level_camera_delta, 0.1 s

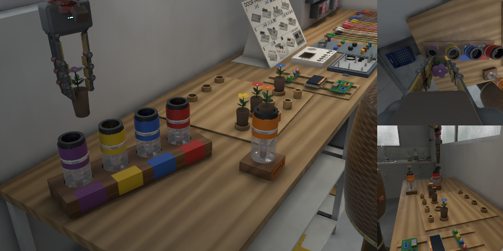R -251 333 831, 1 100 0, 78 -1 63, 38. Base. Camera 614, -1 47 88, 100 3 0

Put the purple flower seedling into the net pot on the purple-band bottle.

R473524478500502501497 B500500500
